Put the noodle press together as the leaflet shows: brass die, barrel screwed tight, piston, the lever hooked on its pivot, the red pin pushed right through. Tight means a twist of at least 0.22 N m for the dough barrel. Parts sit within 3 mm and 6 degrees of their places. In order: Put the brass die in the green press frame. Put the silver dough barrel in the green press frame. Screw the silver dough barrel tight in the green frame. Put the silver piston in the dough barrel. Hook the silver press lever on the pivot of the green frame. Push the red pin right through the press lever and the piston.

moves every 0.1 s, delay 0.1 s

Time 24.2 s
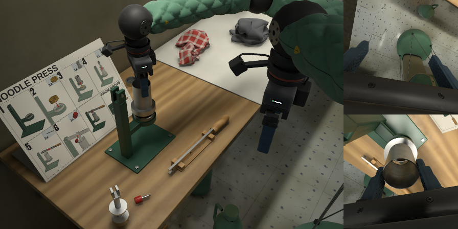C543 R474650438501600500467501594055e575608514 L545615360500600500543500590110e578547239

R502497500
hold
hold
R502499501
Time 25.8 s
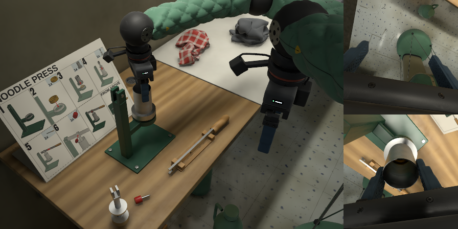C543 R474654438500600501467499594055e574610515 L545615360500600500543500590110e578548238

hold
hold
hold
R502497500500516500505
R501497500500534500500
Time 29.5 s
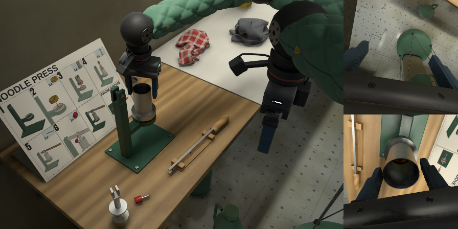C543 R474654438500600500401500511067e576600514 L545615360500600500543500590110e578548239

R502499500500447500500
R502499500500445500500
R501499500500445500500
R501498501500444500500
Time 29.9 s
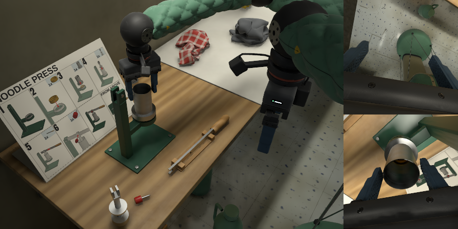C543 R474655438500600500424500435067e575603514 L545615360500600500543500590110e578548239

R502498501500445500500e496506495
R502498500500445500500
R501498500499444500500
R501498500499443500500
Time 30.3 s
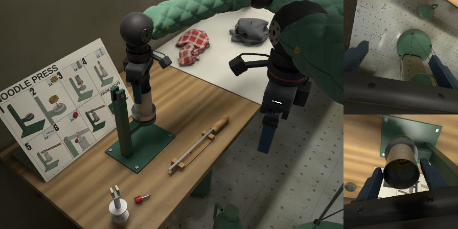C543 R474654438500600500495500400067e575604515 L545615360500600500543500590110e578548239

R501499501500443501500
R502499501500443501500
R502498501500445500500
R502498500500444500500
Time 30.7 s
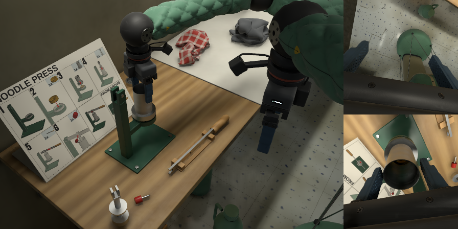C543 R474655438500600500571500430067e575607515 L545615360500600500543500590110e578548239

R501498500500444500500
R501499500500445500500
R501499500500443500500
R502498501500443500500
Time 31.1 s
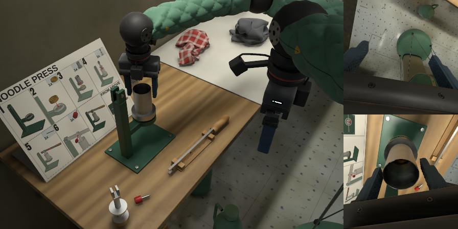C543 R474655438500600500600500505067e575609515 L545615360500600500543500590110e578548239

R502498501500444500500
R501499501500446500500
R501499500500449500500
R502498500500457500483
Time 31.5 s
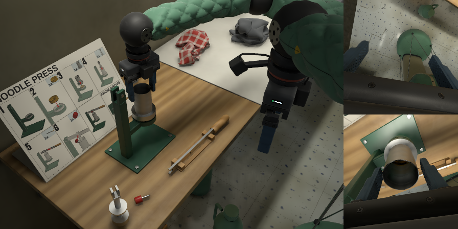C543 R474655438500600500566500575067e574610515 L545615360500600500543500590110e578548239

R502498500500474500500
R502498501500491500500
hold
R502498501500500500500
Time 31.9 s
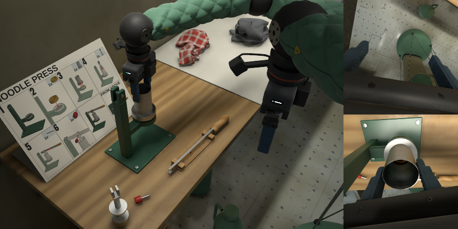C543 R474655438500600500546500589055e574610515 L545615360500600500543500590110e578548239

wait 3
R501498501500517500500
R501498501500535500500
R501498501500547500500
R501498501500554500500e498496495
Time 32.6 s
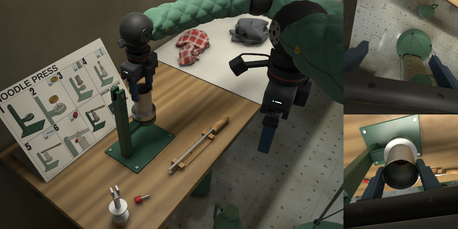C543 R474655438500600500573500569055e574610515 L545615360500600500543500590110e578548239

R501498501500556500500
R501498501500556500500
R501498501500556500500
R501498501500556500500
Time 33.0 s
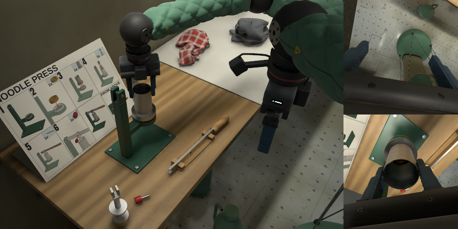C543 R474655438500600500600500494055e575608515 L545615360500600500543500590110e578548239

R501498501500557500500
R501498501500557500500
R501498501500557500500
R501498501500557500500
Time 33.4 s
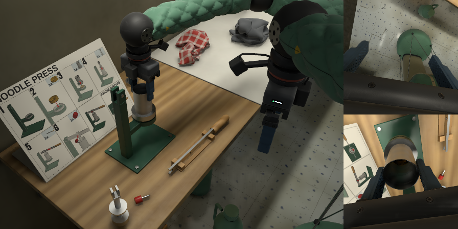C543 R474655438500600500562500422055e575606515 L545615360500600500543500590110e578548239

R501498501500556500500
R501498501500557500500
R501498501500557500500
R501498501500557500500
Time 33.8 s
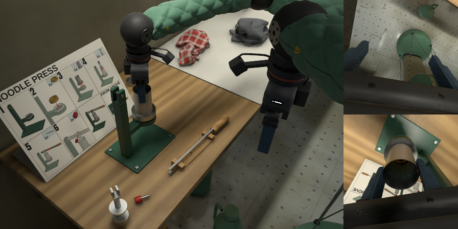C543 R474655438500600500484500401055e575604515 L545615360500600500543500590110e578548239

R501498501500557500500
R501498501500557500500
R501498501500556500500
R501498501500557500500
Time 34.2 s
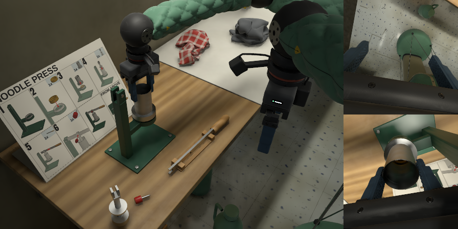C543 R474655438500600500416500445055e575602515 L545615360500600500543500590110e578547239

R501498501500556500500e497494493
R501498501500552500500
R501498501500543500514
R501498501500525500512
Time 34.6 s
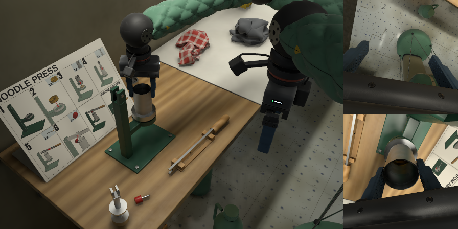C543 R474655438500600500402500519055e576599514 L545615360500600500543500590110e578547239

R501498501500509500500
hold
R502498501500496500500
R502498500500481500500
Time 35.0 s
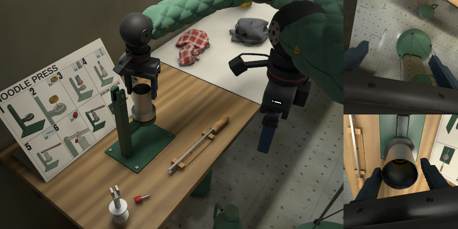C543 R474655438500600500406500533069e576599514 L545615360500600500543500590110e578547239

R502498500500465500500
R502499500500453500500
R501499501500447500500
R501499501500443500500
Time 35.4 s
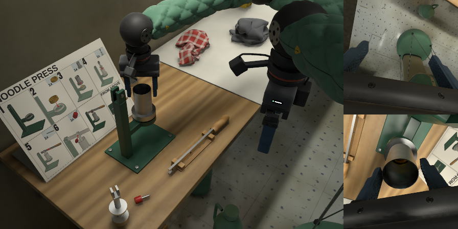C543 R474655438500600500402500479067e575601514 L545615360500600500543500590110e578547239

R502498500500443501500
R502498500500444501500
R502498501500443500500
R502498501500445500500
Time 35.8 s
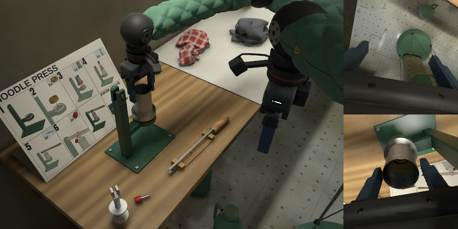C543 R474655438500600500450500413067e575604515 L545615360500600500543500590110e578547239

R501499500500444500500
R501499500500443500500
R502499500500444500500
R502498501500444500500
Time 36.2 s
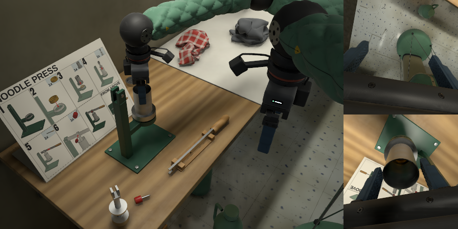C543 R474655438500600500531500405067e575606515 L545615360500600500543500590110e578548238

R502498501500444500500
R501498500499443500500
R501499500499444500500
R502499501500445500500
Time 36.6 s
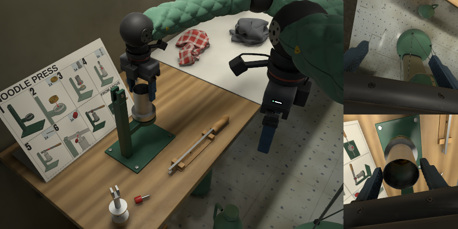C543 R474655438500600500591499459067e575608515 L545615360500600500543500590110e578547239

R502498501500444500500
R501498500500445500500
R501498500500443501500
R502499500500445500500
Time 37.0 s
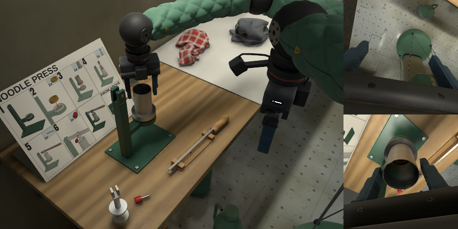C543 R474655438501600500592499539067e574610515 L545615360500600500543500590110e578548239

R502498501500449500500
R502498501500459500483
R502498501500477500500
hold
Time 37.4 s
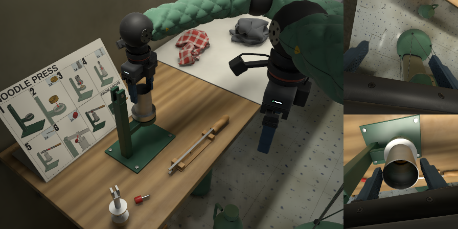C543 R474655438500600500547500588067e574611515 L545615360500600500543500590110e578547239

R501498500500499500500
hold
hold
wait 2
R501498501500517500500
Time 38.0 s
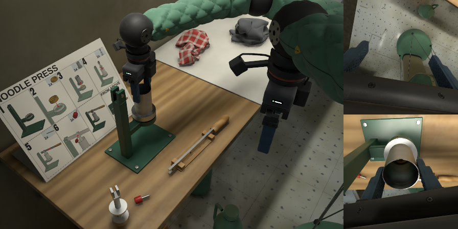C543 R474655438500600500545500589055e574611515 L545615360500600500543500590110e578547239

R501498501500535500500
R501498501500547500500e498496495
R501498501500553500500
R501498501500557500500
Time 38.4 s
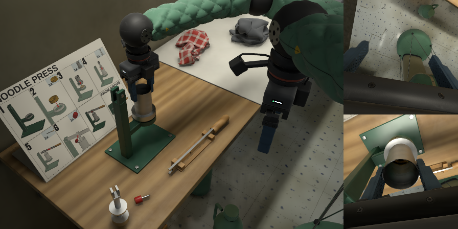C543 R474655438501600500584500555055e575609515 L545615360500600500543500590110e578548239

R501498501500558500500
R501498501500557500500
R501498501500556500500
R501498501500558500500
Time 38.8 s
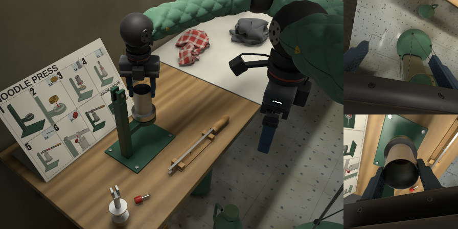C543 R474655438500600499597500475055e575608515 L545615360500600500543500590110e578548239

R501498501500558500500
R501498501500557500500
R501498501500557500500
R501498501500557500500
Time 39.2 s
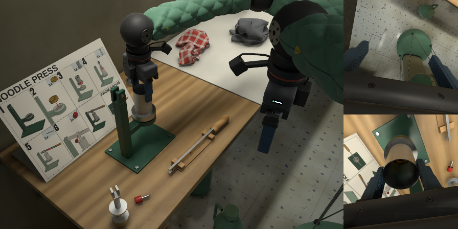C543 R474655438500600500546500411055e575606515 L545615360500600500543500590110e578548239

R501498501500557500500
R501498501500557500500
R501498501500557500500
R501498501500557500500
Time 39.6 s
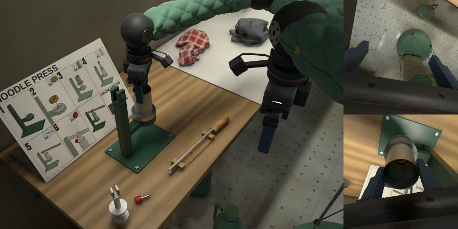C543 R474655438499600500464500407055e575604515 L545615360500600500543500590110e578548239

R501498501500556500500
R501498501500557500500
R501498501500556500500
R501498501500556500500
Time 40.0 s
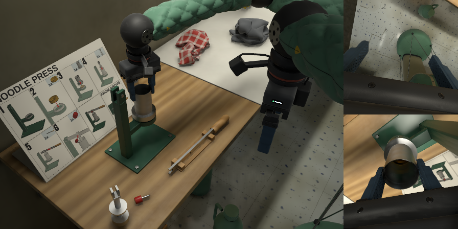C543 R474655438500600501407500464055e575602514 L545615360500600500543500590110e578548239

R501498501500552500500e497495493
R501498501500544500515
R501498501500525500512
hold
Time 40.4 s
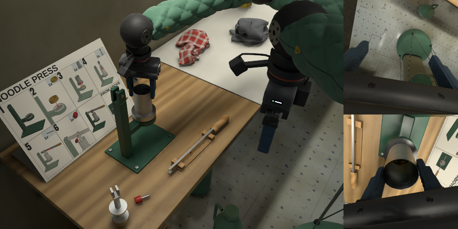C543 R474655438500600501405500531061e576599514 L545615360500600500543500590110e578548239

hold
R502499500500497500500
R502498500500482500500
R502498500500465500500
